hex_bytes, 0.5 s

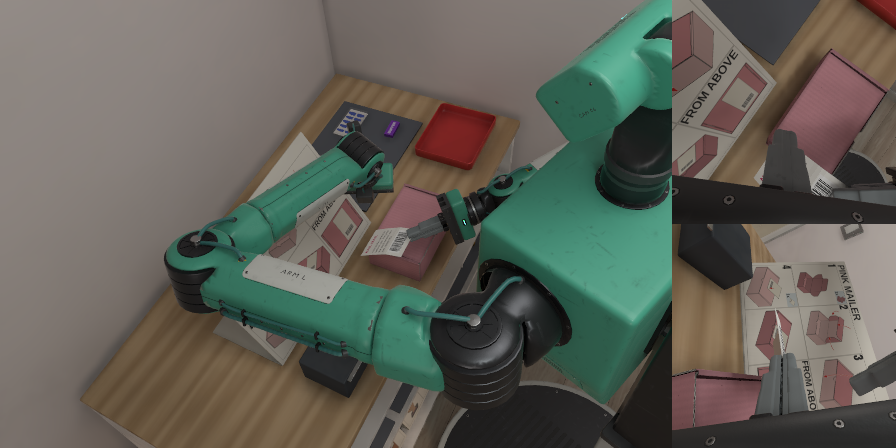R 16 1075 787, -95 22 -21, -25 -96 14, 0. L -69 1014 854, 2 94 35, 100 1 -6, 0. Base. Camera 1232, -11 79 61, 99 14 0

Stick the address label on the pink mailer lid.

3A67EB49B7E98097E5FFE803803801800800800FFF800800800
